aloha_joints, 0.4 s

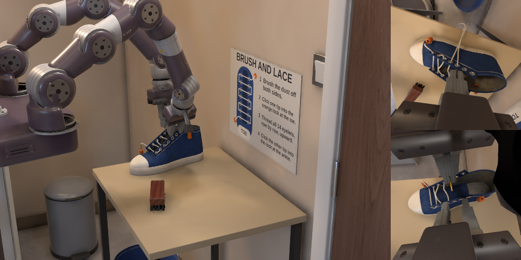R joints -1 53 -2 106 73 36 -153, 503 -54 145, 14 57 -81, 99 -7 12, 26. L joints -18 44 18 78 13 39 96, 504 16 146, -1 -14 -99, 100 -2 -1, 2. Torso joints 792. Base. Camera -353 -1557 782, 50 80 -35, 85 -53 -1
[-0.307, 0.771, 0.308, 1.366, 0.223, 0.679, 1.681, 0.02, -0.018, 0.931, -0.037, 1.850, 1.274, 0.637, -2.673, 0.28, 0.792, 0.000, 0.000, 0.000]

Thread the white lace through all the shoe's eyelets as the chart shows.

[-0.394, 0.825, 0.274, 1.315, 0.003, 0.733, 1.948, 0.00, 0.048, 1.014, -0.012, 1.790, 1.305, 0.725, -2.744, 0.27, 0.792, 0.000, 0.000, 0.000]
